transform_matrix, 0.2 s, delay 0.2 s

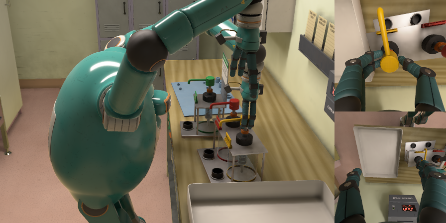R 342 -352 450, 0 0 -100, 0 100 0, 126, tips 0 -75 146, 12 74 147, -12 74 147. L 426 -145 220, -4 0 -100, 19 98 -1, 31, tips 0 25 144, 12 -24 146, -12 -23 146. Base. Camera 1 -1374 868, 12 89 -43, 99 -13 0
right matrix: -1.000 -0.001 0.000 0.342 -0.001 1.000 -0.001 -0.352 0.000 -0.001 -1.000 0.450; gripper: 0.126; thumb: 0.000 -0.075 0.146; index: 0.012 0.074 0.147; middle: -0.012 0.074 0.147
left matrix: -0.982 0.186 -0.035 0.426 0.186 0.983 -0.003 -0.145 0.034 -0.009 -0.999 0.220; gripper: 0.031; thumb: 0.000 0.025 0.144; index: 0.012 -0.024 0.146; middle: -0.012 -0.023 0.146
base: 0.000 0.000 0.000

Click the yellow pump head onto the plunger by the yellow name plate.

left matrix: -0.982 0.186 -0.035 0.426 0.186 0.983 -0.003 -0.145 0.034 -0.010 -0.999 0.220; gripper: 0.042; thumb: 0.000 0.030 0.145; index: 0.012 -0.029 0.147; middle: -0.012 -0.029 0.147
